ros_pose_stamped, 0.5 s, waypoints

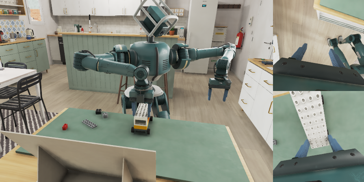R 433 -186 115, 2 1 -100, 44 90 2, 63. L 357 311 108, 0 1 -100, -44 -90 0, 75. Base. Camera 1192 -432 546, -89 26 -36, 27 96 1
right_pose: {position: {x: 0.4333, y: -0.1858, z: 0.1145}, orientation: {x: 0.228, y: 0.974, z: 0.006, w: 0.010}}
right_gripper: {position: 0.0627}
left_pose: {position: {x: 0.3571, y: 0.3109, z: 0.1082}, orientation: {x: -0.975, y: 0.223, z: 0.003, w: 0.003}}
left_gripper: {position: 0.0749}
base: {forward: 0.0000, left: 0.0000, turn_left: 0.000}

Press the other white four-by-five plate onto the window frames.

right_pose: {position: {x: 0.4326, y: -0.1865, z: 0.1136}, orientation: {x: 0.228, y: 0.974, z: 0.004, w: 0.002}}
right_gripper: {position: 0.0517}
left_pose: {position: {x: 0.3588, y: 0.3105, z: 0.1079}, orientation: {x: -0.975, y: 0.224, z: 0.001, w: 0.002}}
